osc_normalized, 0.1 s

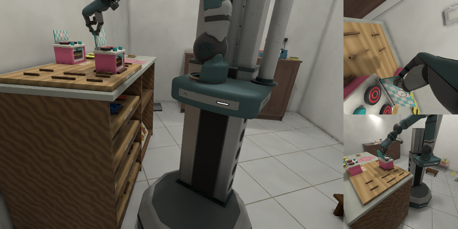R 143 -501 993, -30 -31 -90, 61 -79 7, 0, tips 16 39 124, 16 53 125, 6 45 63. Base. Camera 708 282 1012, -78 -50 -39, -56 82 6

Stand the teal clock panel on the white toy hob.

[-0.001, 0.001, -0.008, 0.000, 0.000, 0.000, 1.00, 0.000, 0.000, 0.000, 0.000, 0.000, 0.000, 0.000, 0.000, 0.000, 0.000, 0.000, 0.000]
